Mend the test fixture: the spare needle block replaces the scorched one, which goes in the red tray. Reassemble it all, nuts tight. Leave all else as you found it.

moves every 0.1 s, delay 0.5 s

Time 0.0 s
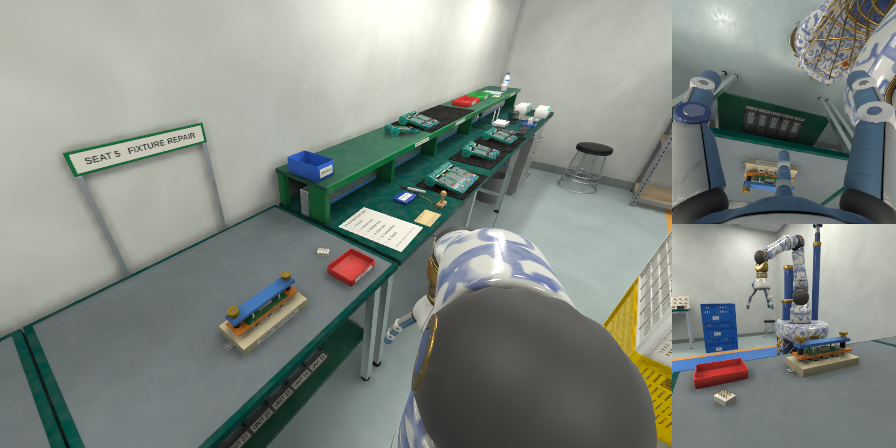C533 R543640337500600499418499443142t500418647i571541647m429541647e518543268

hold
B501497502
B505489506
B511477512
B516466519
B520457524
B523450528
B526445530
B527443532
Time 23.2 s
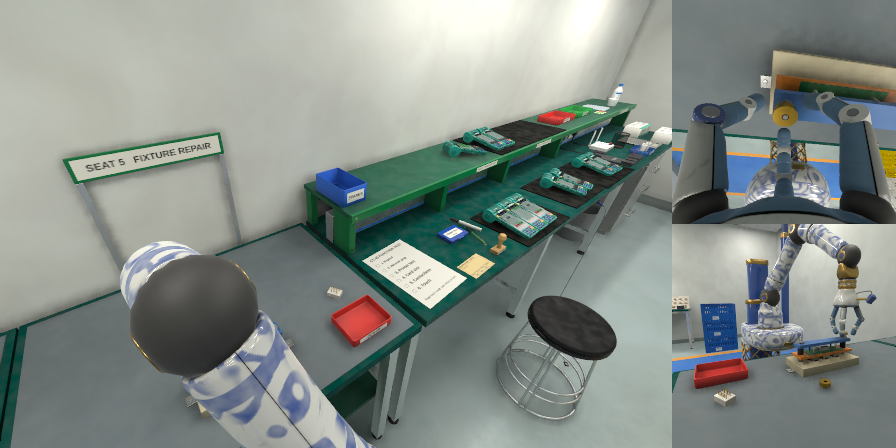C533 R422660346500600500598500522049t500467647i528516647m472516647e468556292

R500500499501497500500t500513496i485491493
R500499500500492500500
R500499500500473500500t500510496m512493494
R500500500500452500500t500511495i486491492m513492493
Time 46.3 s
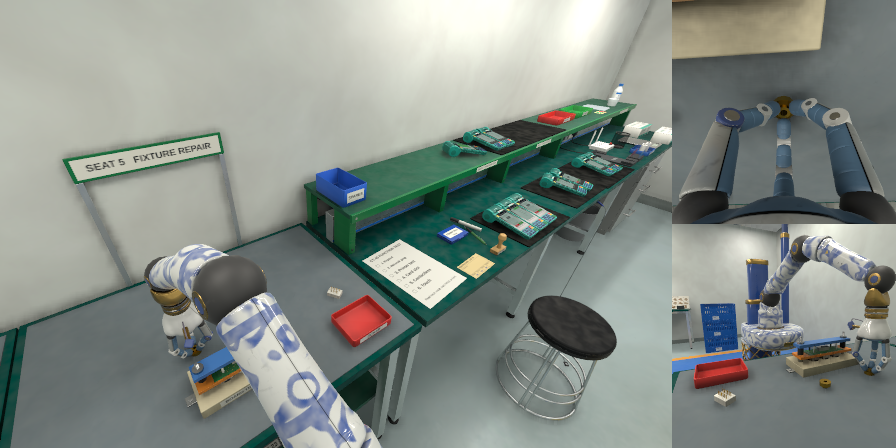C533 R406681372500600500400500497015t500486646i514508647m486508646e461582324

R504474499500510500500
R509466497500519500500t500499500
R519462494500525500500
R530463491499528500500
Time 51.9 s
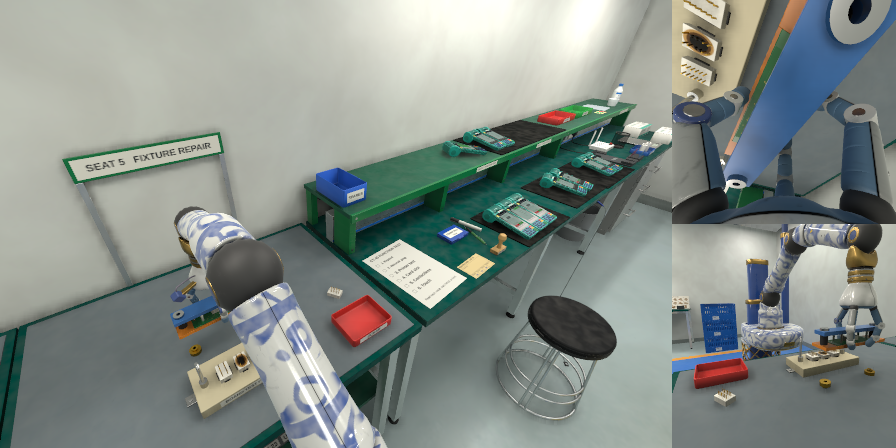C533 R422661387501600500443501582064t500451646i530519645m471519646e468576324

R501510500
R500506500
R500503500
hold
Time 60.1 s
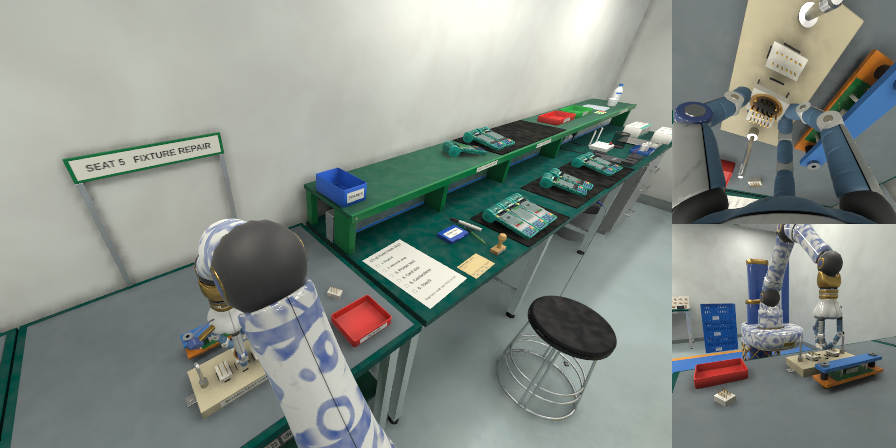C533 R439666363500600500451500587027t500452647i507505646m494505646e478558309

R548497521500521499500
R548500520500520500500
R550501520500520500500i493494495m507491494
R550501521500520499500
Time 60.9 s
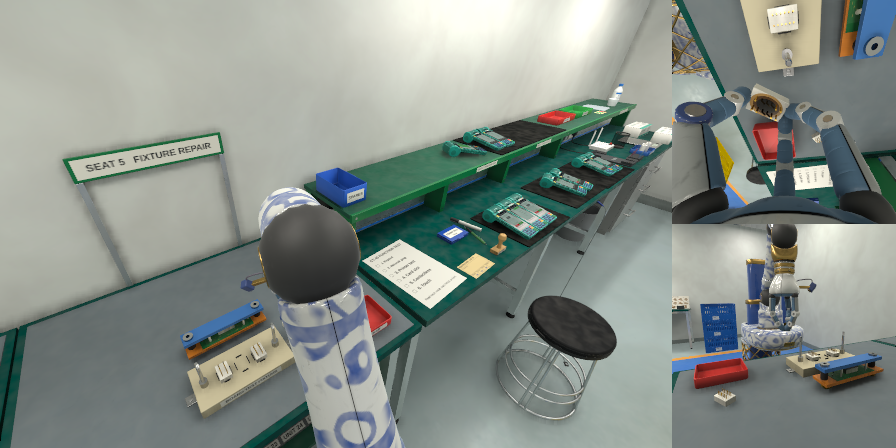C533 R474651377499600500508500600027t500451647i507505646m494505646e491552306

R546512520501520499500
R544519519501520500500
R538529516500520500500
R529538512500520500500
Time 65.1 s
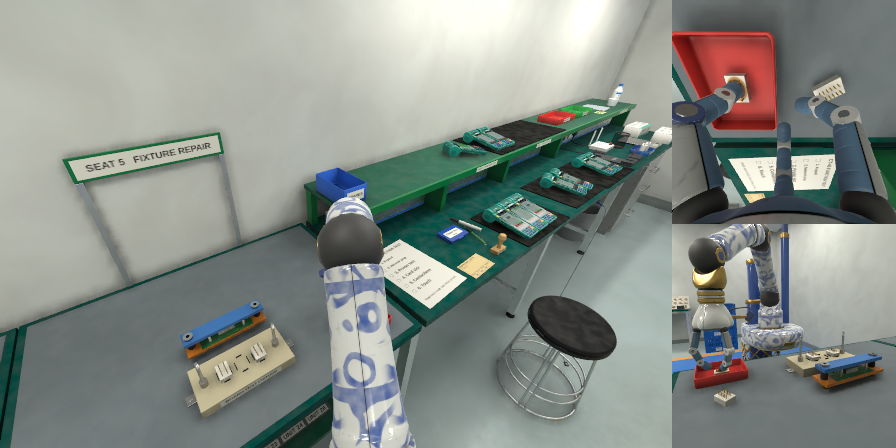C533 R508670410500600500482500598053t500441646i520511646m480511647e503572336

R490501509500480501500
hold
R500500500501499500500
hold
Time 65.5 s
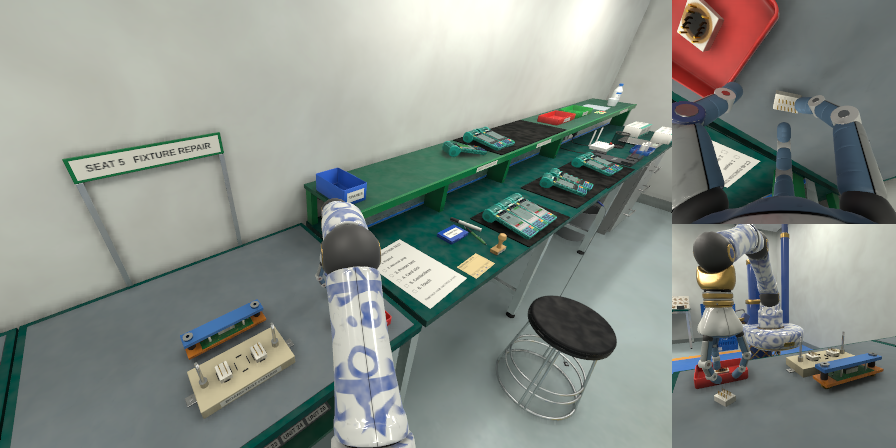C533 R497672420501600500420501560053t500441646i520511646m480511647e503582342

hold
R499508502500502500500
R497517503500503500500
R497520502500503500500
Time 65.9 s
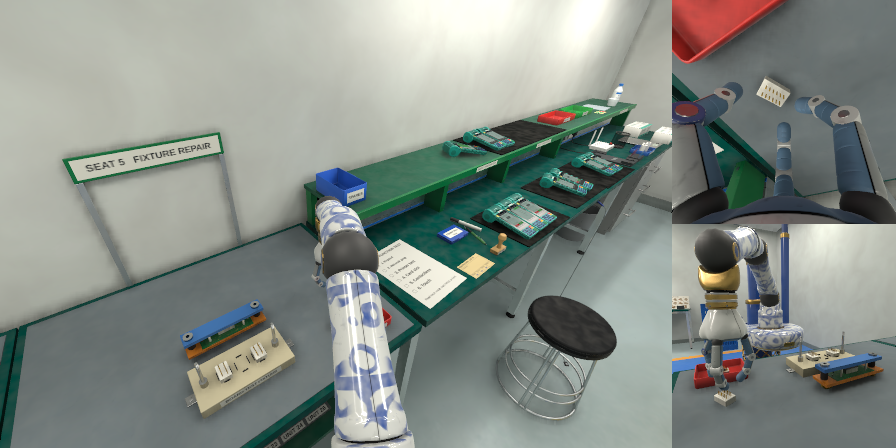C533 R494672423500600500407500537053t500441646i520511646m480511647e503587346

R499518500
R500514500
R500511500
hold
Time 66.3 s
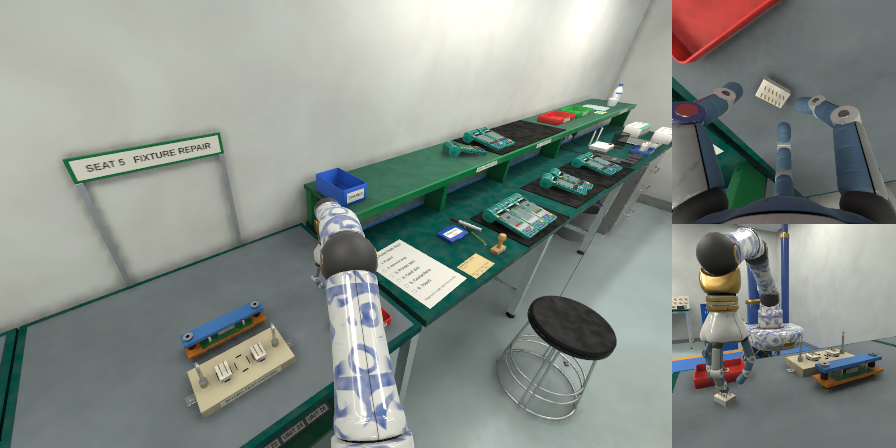C533 R493675424500600500408500539053t500441646i520511646m480511647e503588346

hold
hold
hold
R501500500t500505500i498499500m503499500
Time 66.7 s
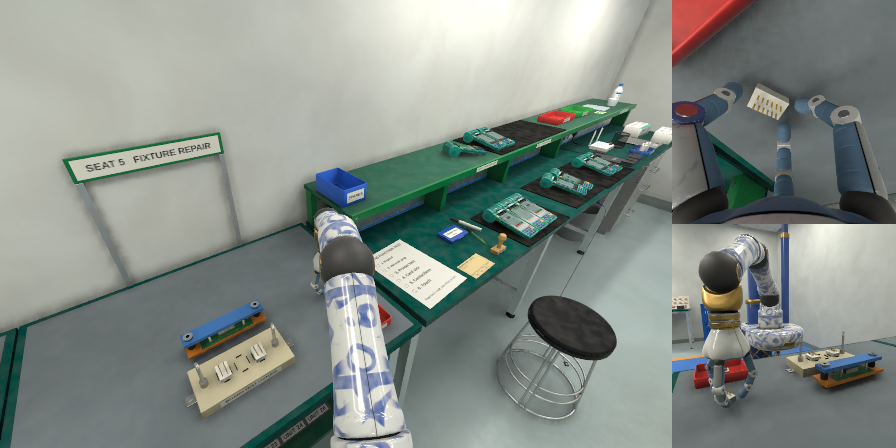C533 R493682424500600500409500540053t500441646i520511646m480511647e502592348

Rt500508500i496498500m505497500
hold
Rt500506500i496498500m505497500
Rt500505500i496498500m505497500
Rt500505500i496498500m505497500
Rt500505500i496498500m505497499
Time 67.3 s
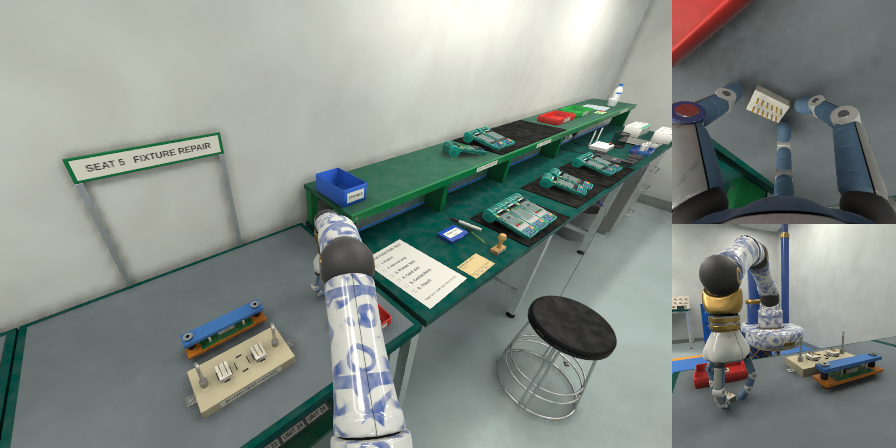C533 R493683424500600500409500540051t500444646i519511646m481511647e502592348

Rt500500501i496497500m500499499
Rt500499500i496497500
Rt500503500i498498499m504497498
Rt500508499i494496496m509495496
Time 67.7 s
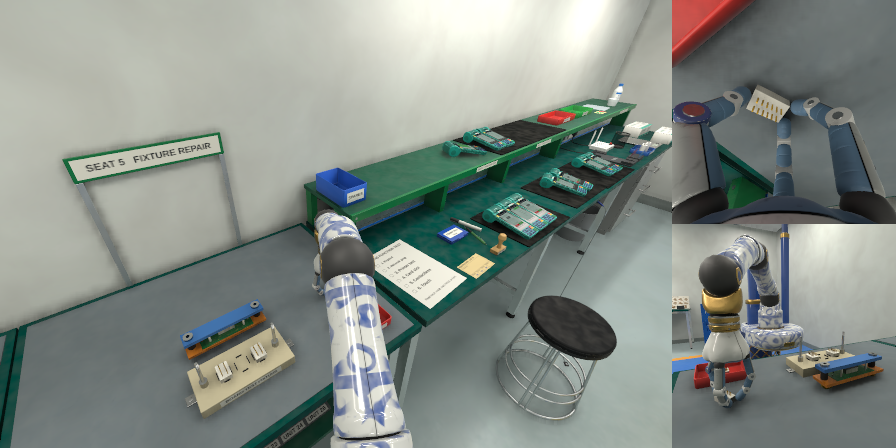C533 R493683424500600500409500540038t500451646i515509647m487508647e502592348

R500499500t500511499i491494494m512493494
R500496499t500511498i491494494
R499491499m508493495
R498484498500502500500t500511498i495495496m506493496
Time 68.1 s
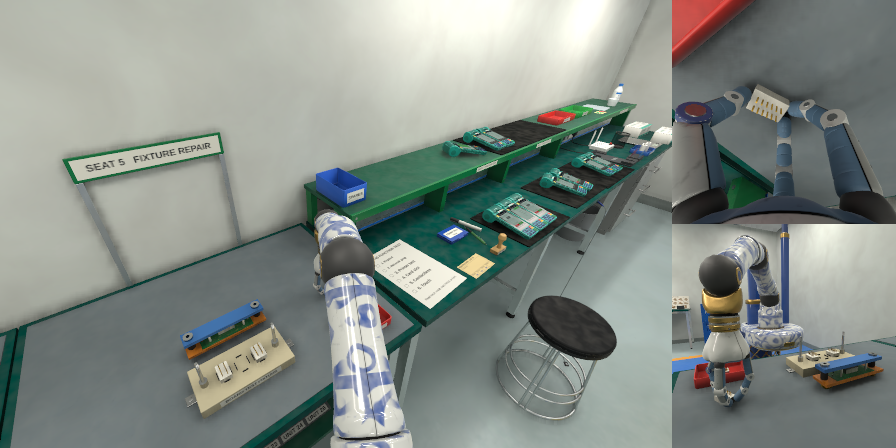C533 R493683424500600500409500540035t500451647i511507647m488507647e502592348

R496477495500504500500
R490470488500505500500i495495497
R482467480500506500500
R475469472499507500500
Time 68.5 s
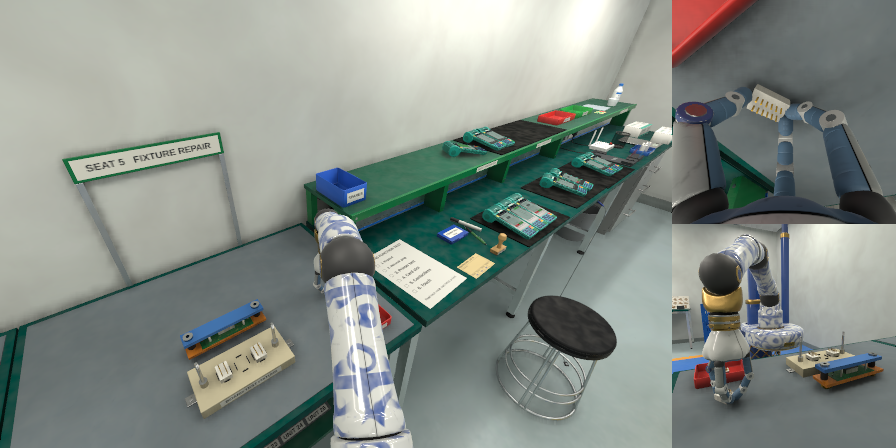C533 R493682424500600500409500540028t500453647i508506645m494506645e502592348

R471474466499508500500
R468479463500508500500
R467483462499508500500
R466485462499508501500
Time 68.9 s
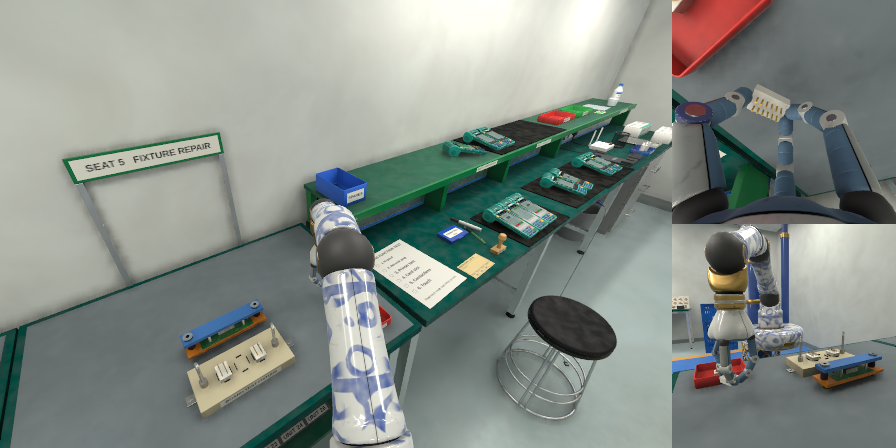C533 R490671420500600500411500546028t500453646i508506644m494506645e501585344

R466486462499508501500
R466486461499507500500m506492496
R466486461499507500500
R466487461499508500500
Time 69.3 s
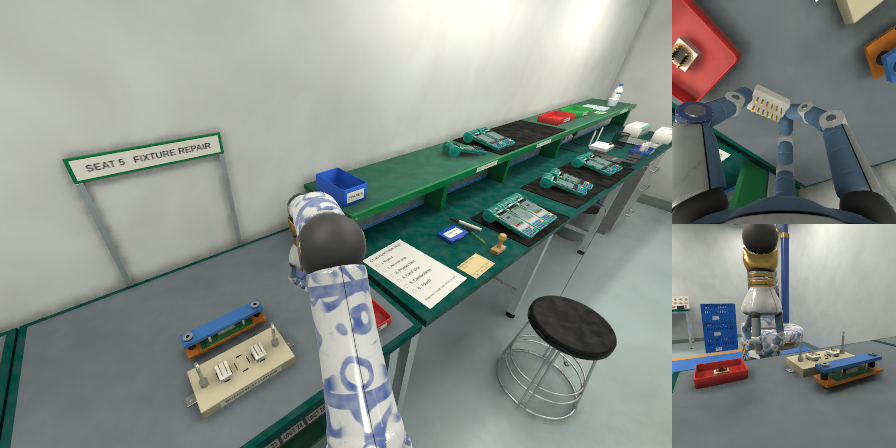C533 R477660406500600501417500556028t500453646i508506645m494506645e496571333

R466489461499508500500
R466495461499508500500i496494497m505491496
R466504462499508500500
R470518467500508501500
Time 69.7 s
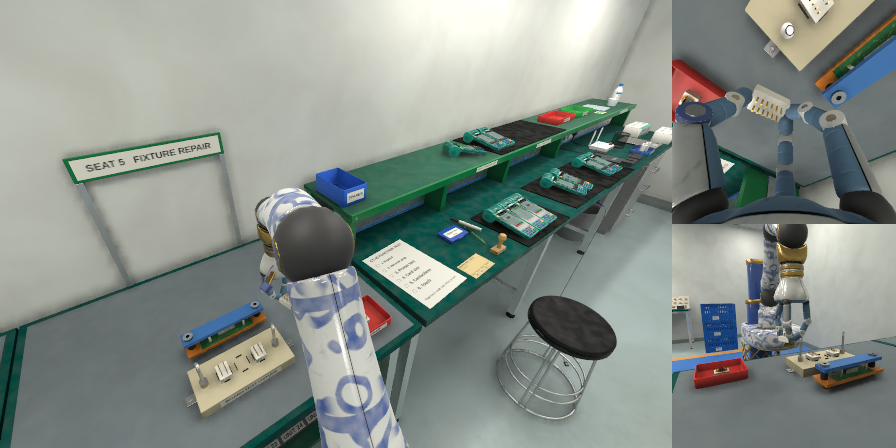C533 R462654389500600501424500565028t500453646i508506645m494506645e491561321

R477531474500507501500
R486537484499506500500
R493537493499506500500
R498529498e488509507
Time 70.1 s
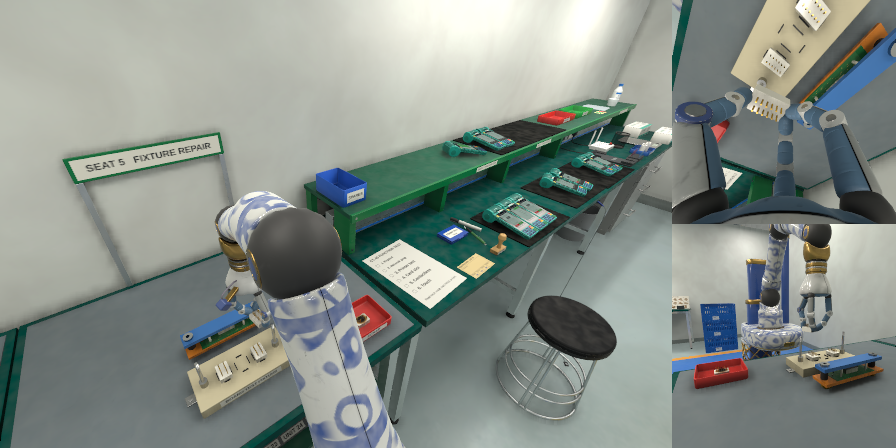C533 R447651373500600500433500574028t500453646i508506645m494506645e487555310

R500519499
R500512500
R500508501
R500504500
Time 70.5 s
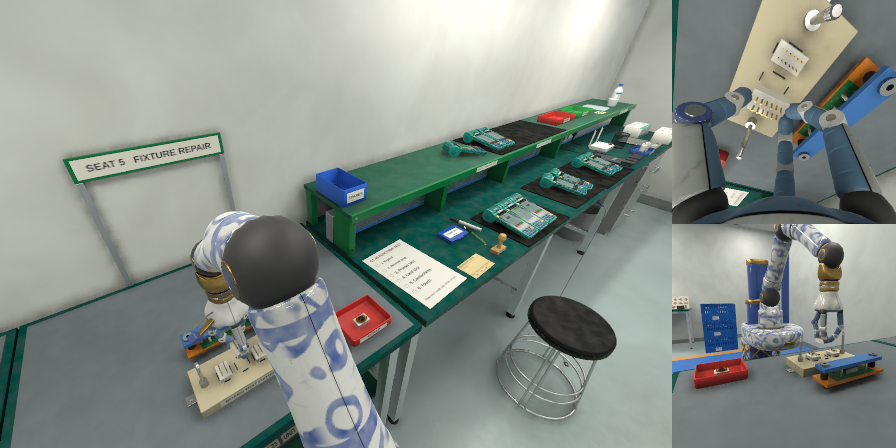C533 R438664363501600500441501581028t500452646i508505645m494506645e481557309

Rm504491495
hold
hold
R501500501500501500500
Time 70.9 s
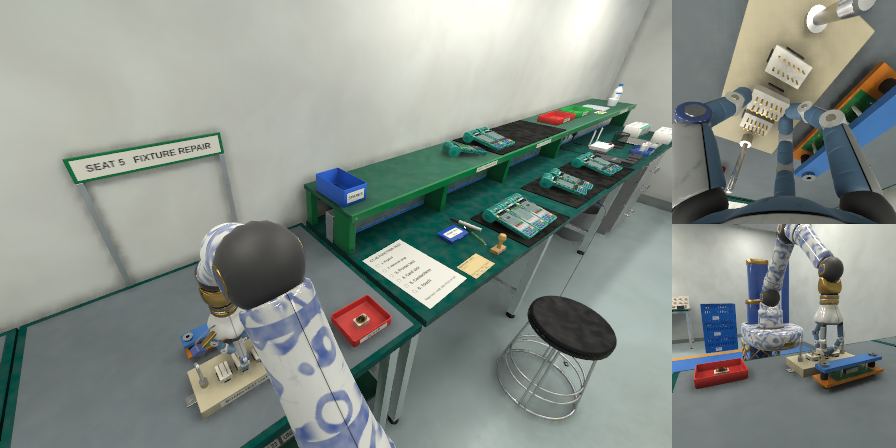C533 R438673363500600500443500582028t500452646i508505645m494506645e477560311

R501501502500504500500
R501502502500504500500
R500504501
R500504500
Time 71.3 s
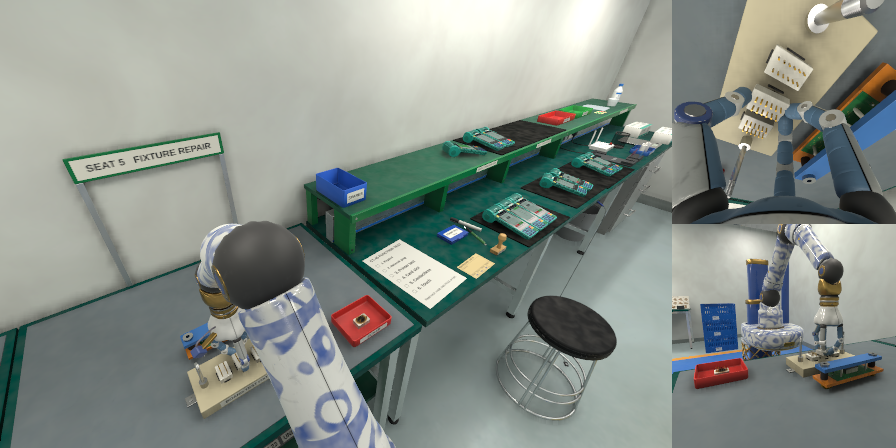C533 R438673363500600500442500582027t500452646i508505645m494505645e477560312

R500504500
R500504499
R500500500
Ri497495498m503490496
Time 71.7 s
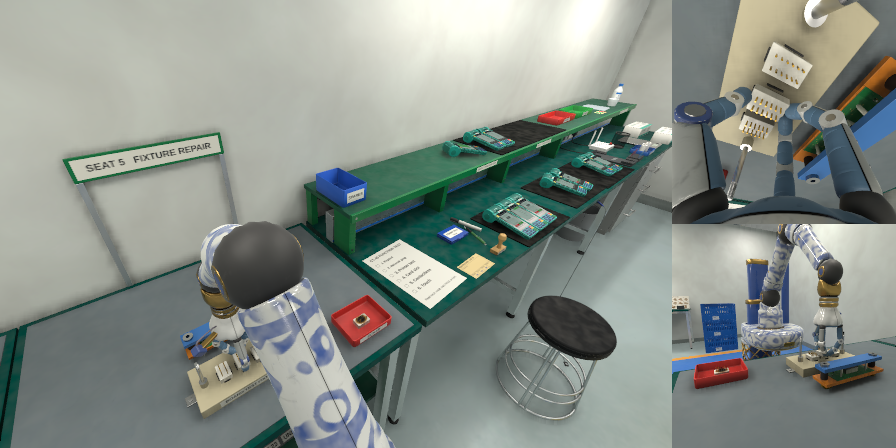C533 R438674363500600500446500584027t500452646i508505645m494505645e476561312

hold
hold
hold
hold
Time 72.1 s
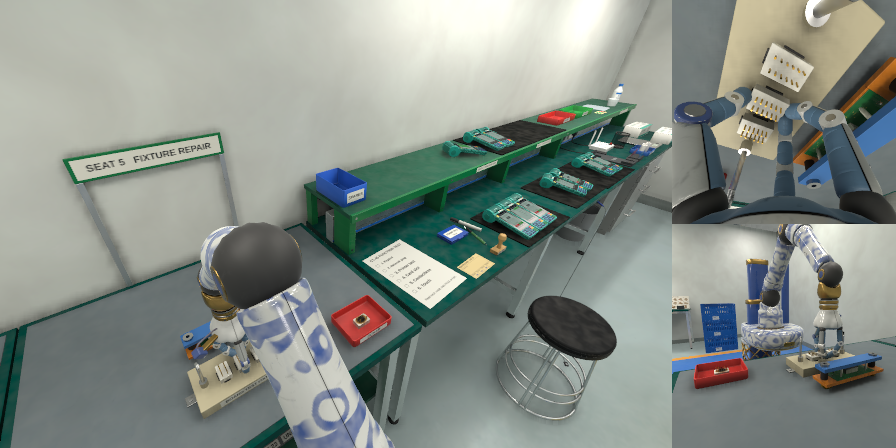C533 R438676363500600500446500584027t500452646i508505645m494505645e476561313

hold
R500499500
hold
R500500500
R500502500
R500504500
R500504500
R500500500
hold
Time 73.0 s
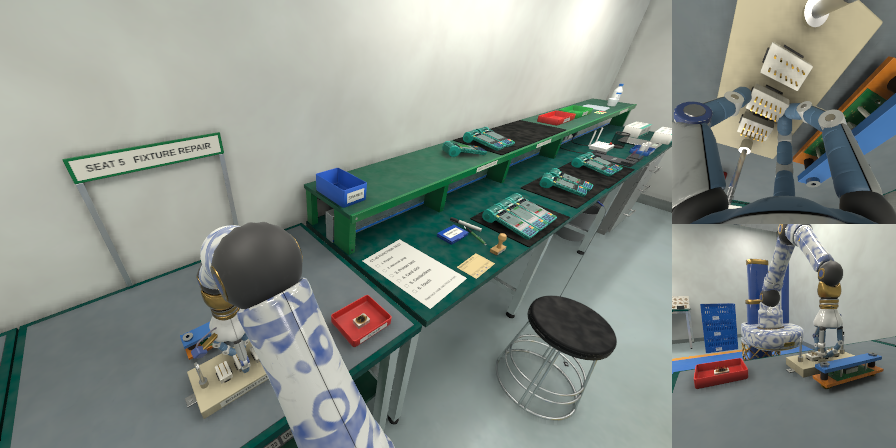C533 R438675363500600500446500584028t500452646i508505645m494505645e476561313

hold
hold
hold
hold
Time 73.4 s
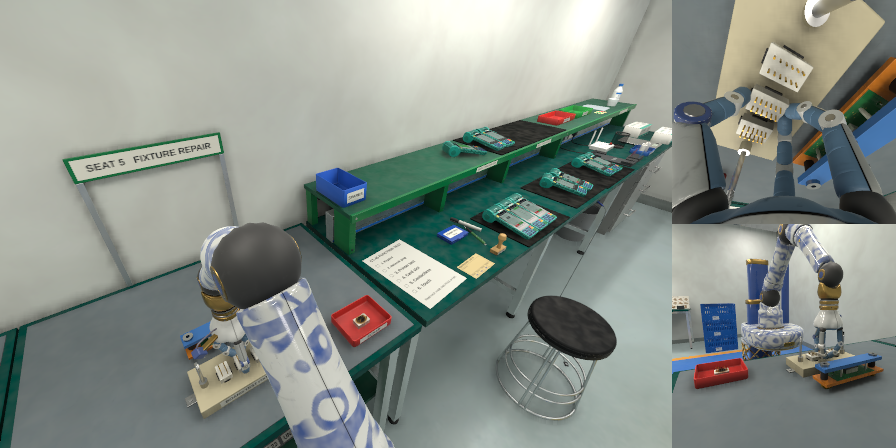C533 R438676364500600500446500584027t500452646i508505645m494505645e476562313

Rt500502500i503501500m499498499
Rt500491500m497501500
Ri503501500
Rt500491500i503501500m497501500
Rt500494500i502502500m497501500
Rt500498500i502502500m497501500
Rt500501500i502502500m497501500
Ri503501500m497502500
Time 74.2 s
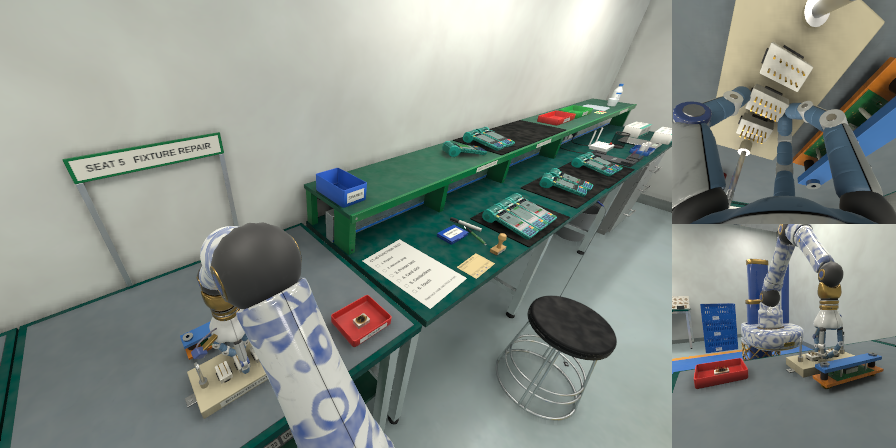C533 R438676363500600500446500584031t500450646i509506645m493505644e476562313

Ri503502500m497502500
Ri505502502m495503502
Ri506503502m494503502
Ri506503502m494503502
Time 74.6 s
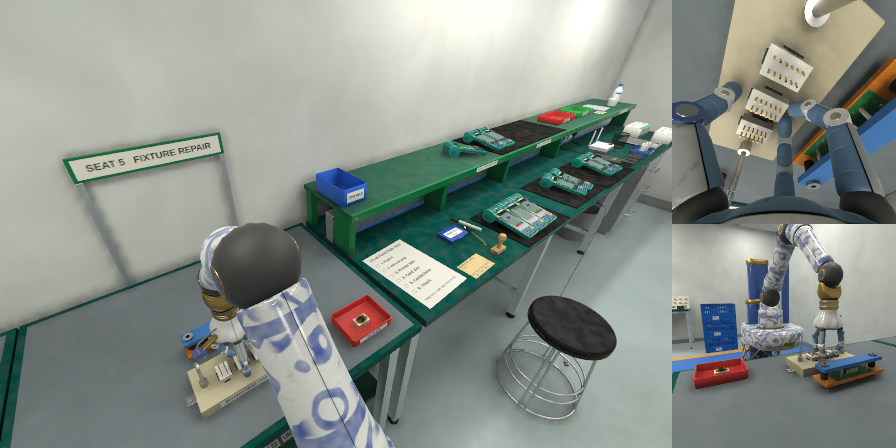C533 R438676363500600500446500584041t500440646i512507645m490507644e476562313

R500498500t500517500i519511501m480510501
R500489500t500511500i522513500m477513500
R500479501t500503500i523513500m475514500
R495474507t500489500i520511500m479512500
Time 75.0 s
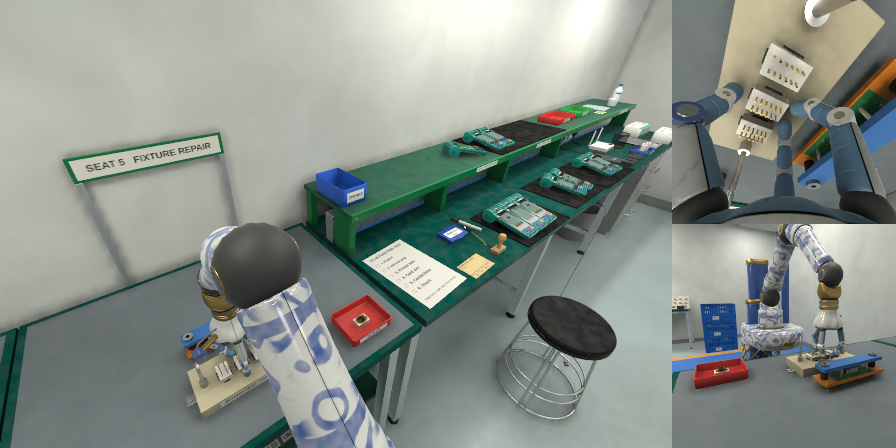C533 R438676363500600500446500584045t500442646i515509645m486509645e476562313

R490475515500499500500i513507500
R482481526t500493500
R476488533500499500500i503502499
R473496537500498500500
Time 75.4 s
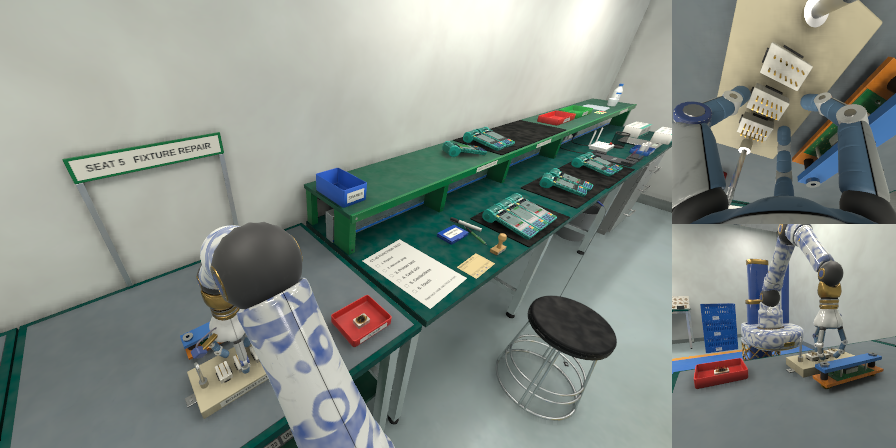C533 R438674363500600500446500584062t500452647i531518647m471517647e476561312

R475502536
R480511529
R486521520501499501500
R493531510
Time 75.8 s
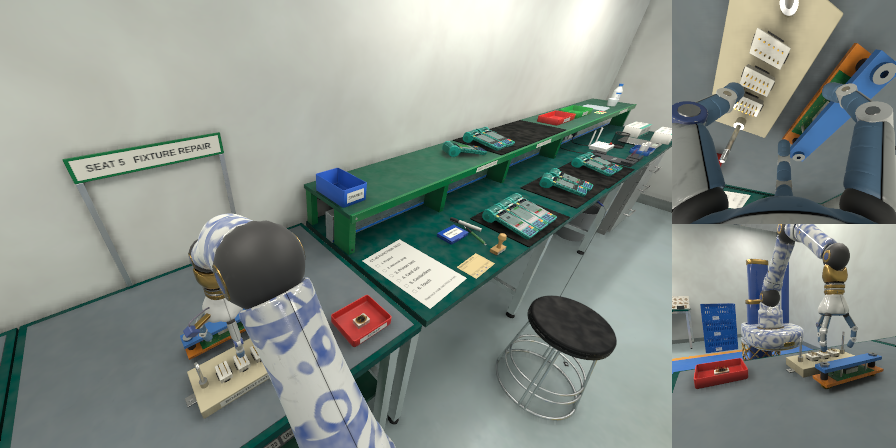C533 R434664370500600500445500584098t500442647i549528647m451528647e476561313

R498537503
R500531500
R500521500
R500510500
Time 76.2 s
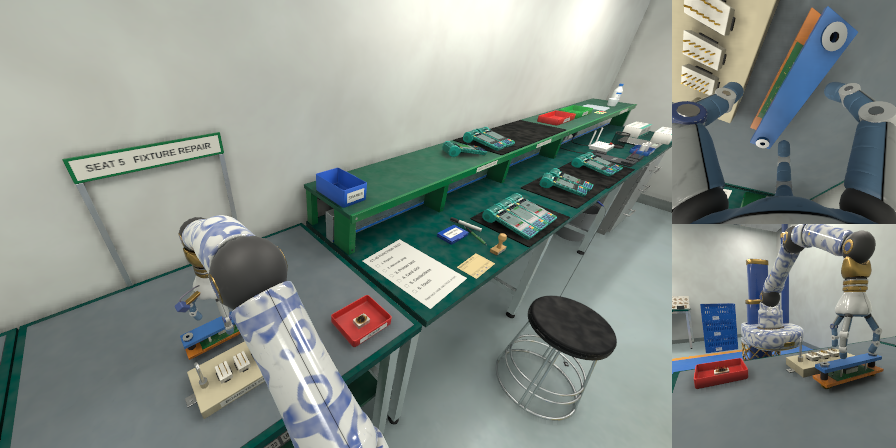C533 R424665384501600499444501583100t500442647i550529647m450529647e469574323

R500503500
hold
hold
Rt500505500i497499500m502499500
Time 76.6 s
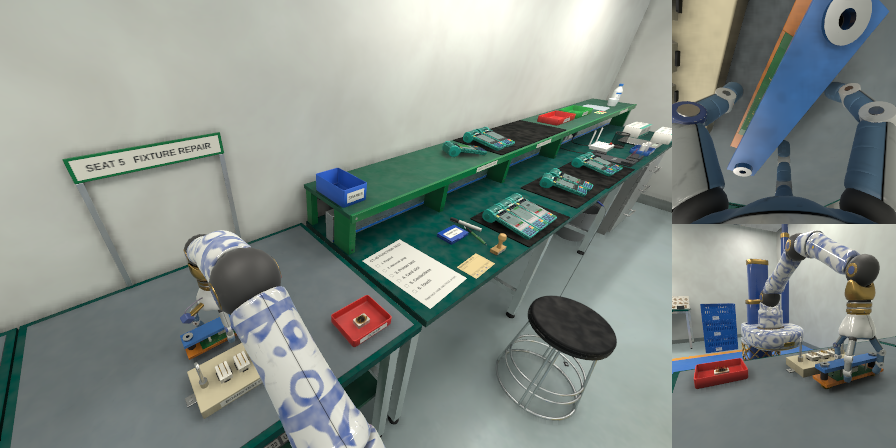C533 R422678387500600500443500582100t500442647i550529647m450529647e466582328

R500499500500499500500t500510500i492496500m506496500
Rt500513500i489494500m510494500
Rt500509500i490494500m510494500
Rt500505500i490494500m510494500
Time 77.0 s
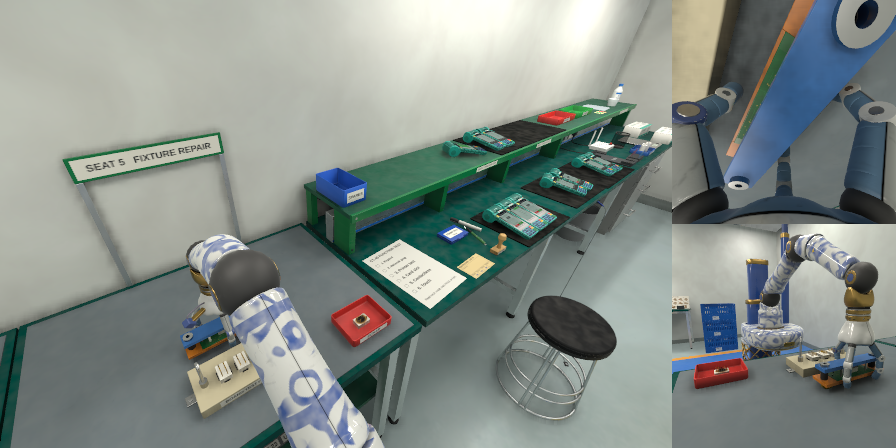C533 R422681387500600500443500582100t500442647i550529647m450529647e465583328

Rt500500499i499499500m501499500
Rt500506499i495496499m505496499
Rt500512498i490492498m510493498
Rt500515497i485490496m514490496
Ri487490497
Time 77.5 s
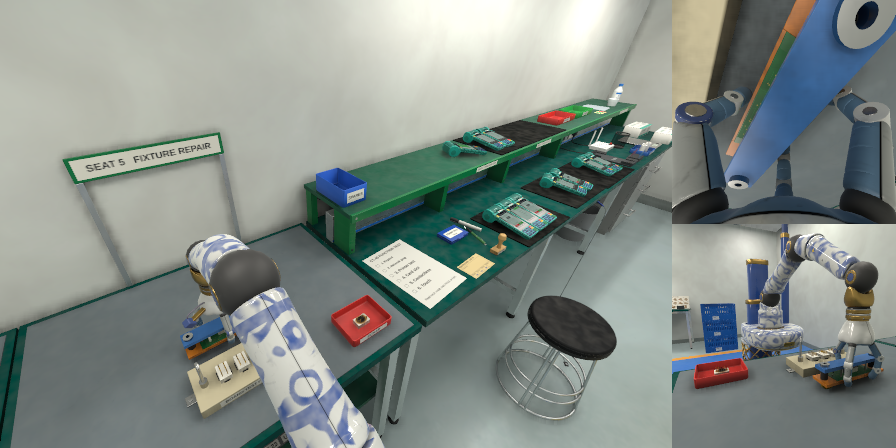C533 R422681387500600500442500582080t500452647i541524647m458524647e465583328

Rt500519497i488488497m512489497
Ri491488497m509488497
Rt500517497i492487497
Ri493486497m507488497
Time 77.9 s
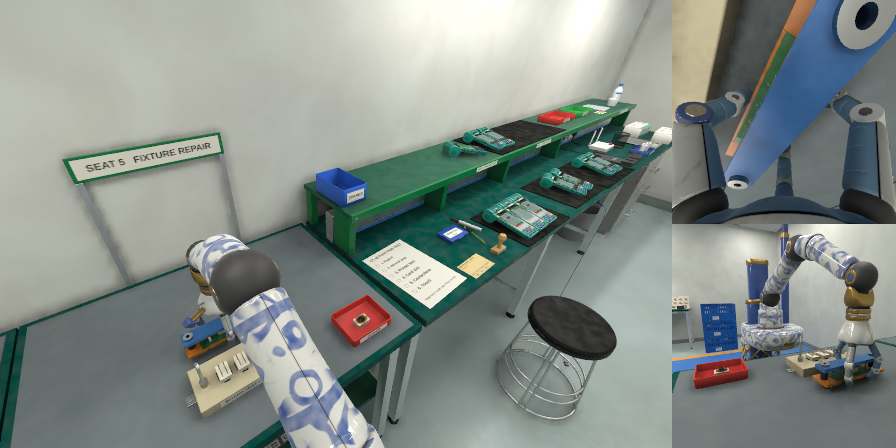C533 R422681387500600500442500582072t500453646i536523646m463523647e466583328

R500497500m506487498
R500493500
R500488500i494486497m505487498
R500485499
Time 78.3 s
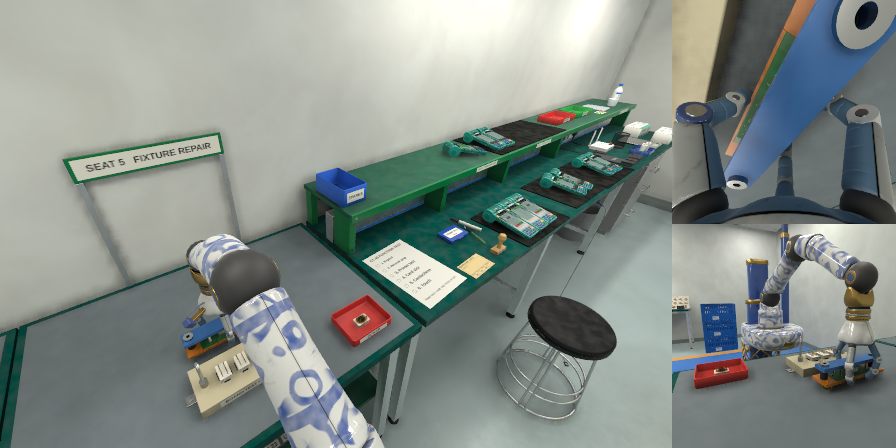C533 R422681387500600500442500582067t500453646i532522646m467522646e466583328

R500480499
R501475500i495486497m504487497
R501469500
R502465497
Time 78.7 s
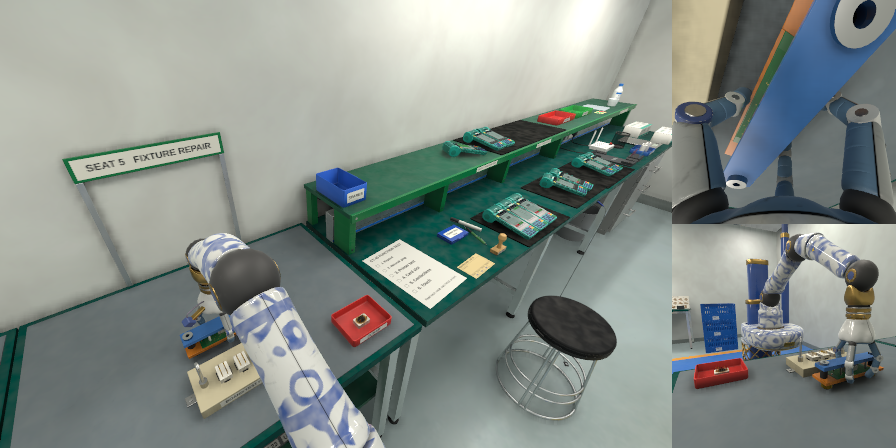C533 R422680387500600500442500582067t500453646i532521646m467521646e466582328

R505462493t500519497i496486498m503487498
R509463488
R513471481
R517479475
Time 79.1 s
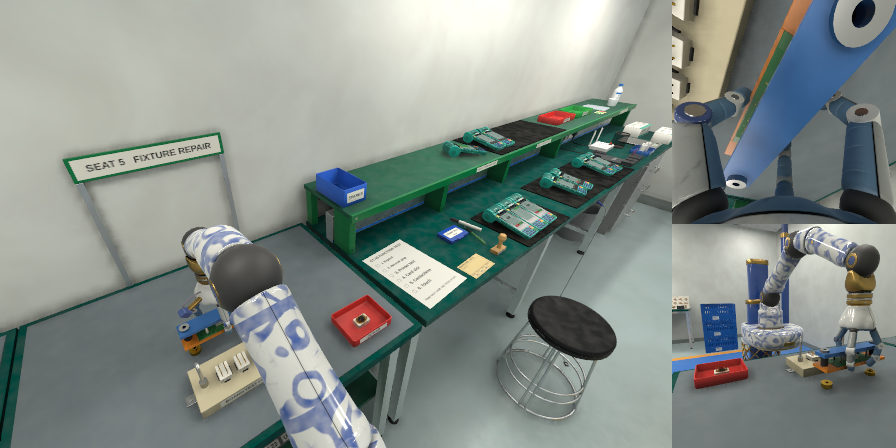C533 R422671387500600500442500582067t500452646i533520646m467520646e467579326

R520488470
R522495468499501499500
R521499470
R518502475
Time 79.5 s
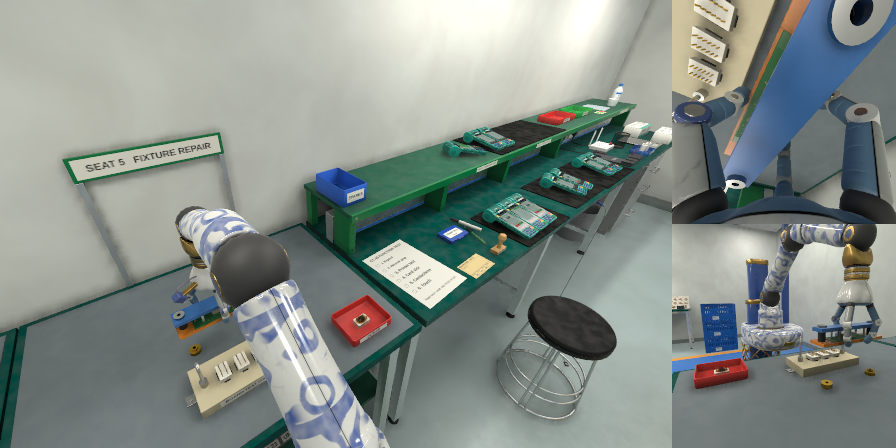C533 R424655383499600501442499582068t500451647i533520646m467520646e471571321

R514504480
R511505485
R507506490
R503506495
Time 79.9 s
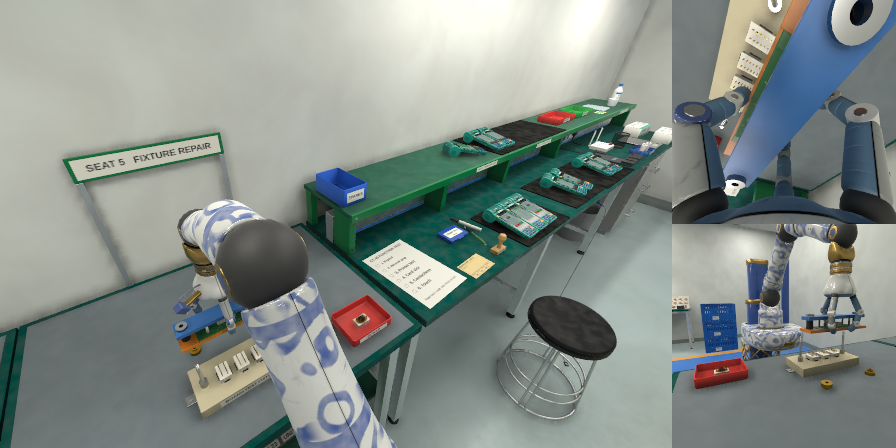C533 R433651370500600500443499582068t500451647i533520646m467519646e478559311

R501503498
hold
hold
R500499500
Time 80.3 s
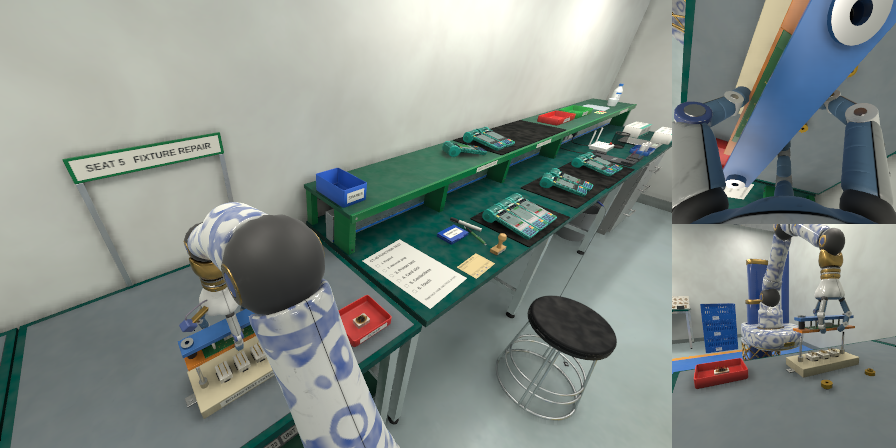C533 R438654362500600500443500582068t500451647i533520646m467519646e483554305

hold
R500500501
R500501501499499499500
R500503501
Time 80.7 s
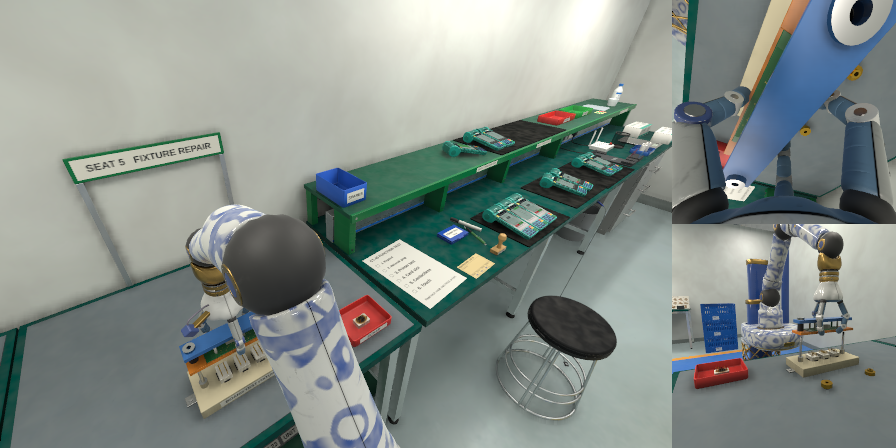C533 R439655361500600500443500582068t500451647i533520646m467519646e483554304

R500503500
R500503500
R500503500
R500504500
R500504500
hold
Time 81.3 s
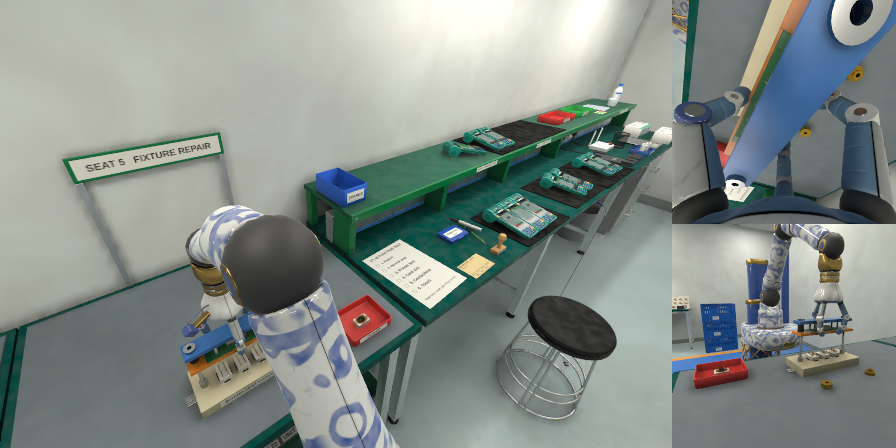C533 R439656362501600499442501582068t500451647i533520646m467519646e482555305

hold
hold
R500500500
R500502500
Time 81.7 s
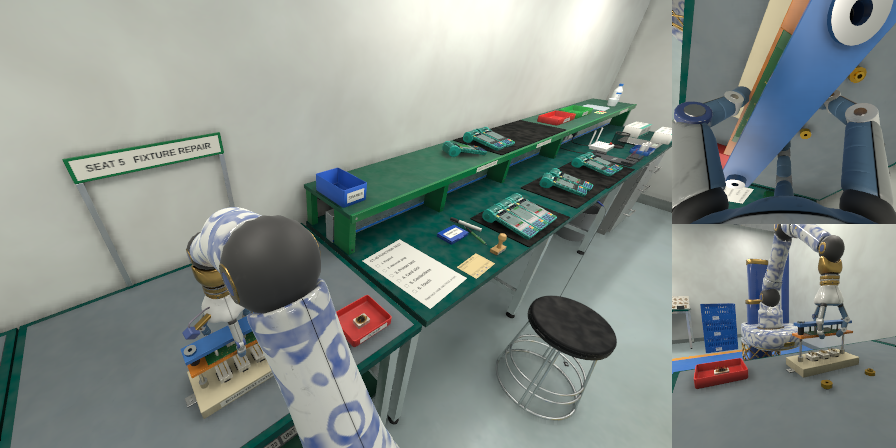C533 R439658362501600499442501582068t500451647i533520646m467519646e481555306

hold
R501500500
hold
hold
hold
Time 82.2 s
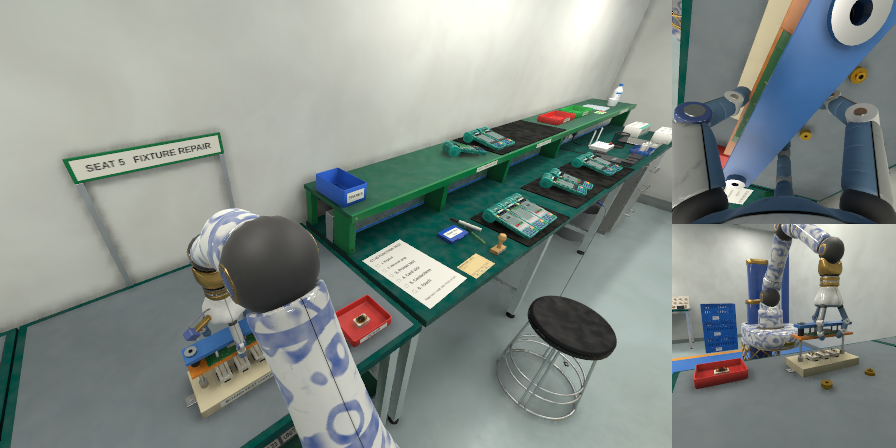C533 R439659362501600499442501582068t500451647i533520646m467519646e481556306

R500500500
R500501500
R500502499
R500502499
R500503500
R500503500
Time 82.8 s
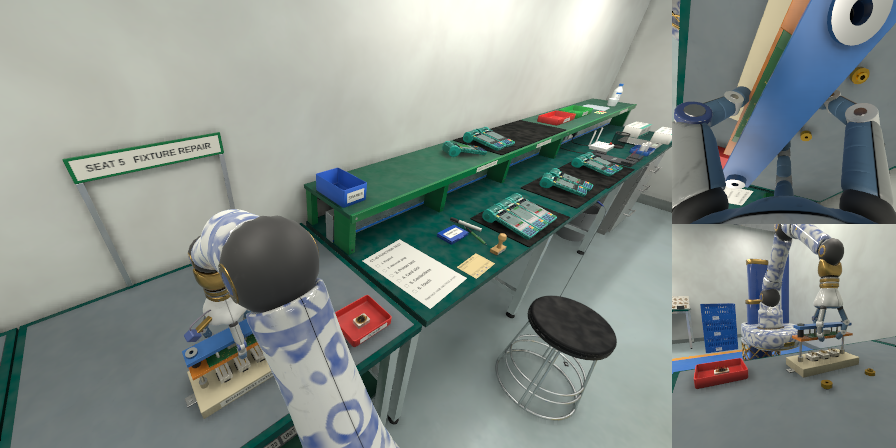C533 R439660362501600499442501582068t500451647i533520646m467519646e481556307

R500502500
hold
hold
hold
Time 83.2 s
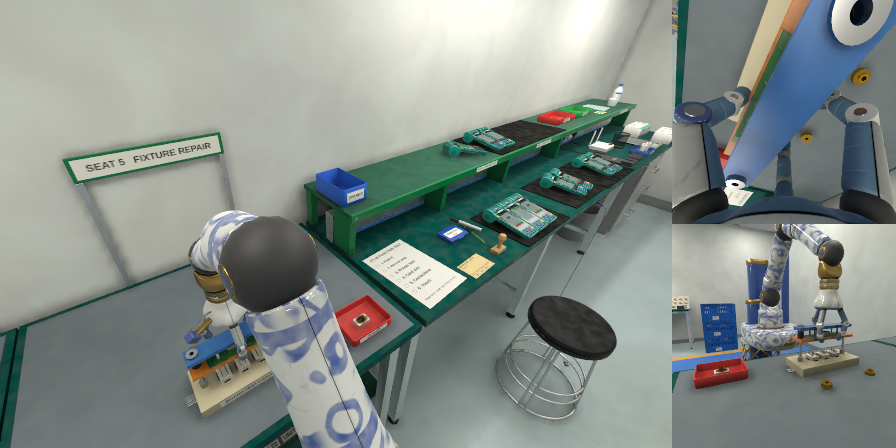C533 R439661362501600499442501582068t500451647i533520646m467519646e481556307

R500500500
R500502500
R500503500
R501503500
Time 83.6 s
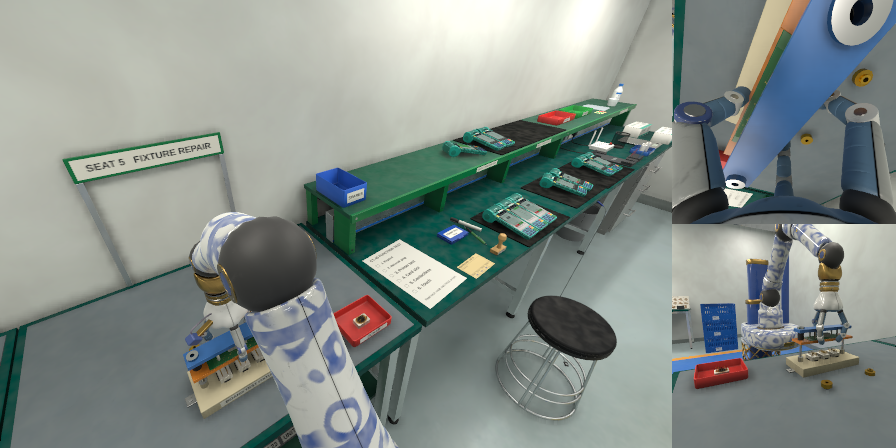C533 R439662362501600499442501582068t500451647i533520646m467519646e480556307

R501503500
hold
hold
hold
R500500499
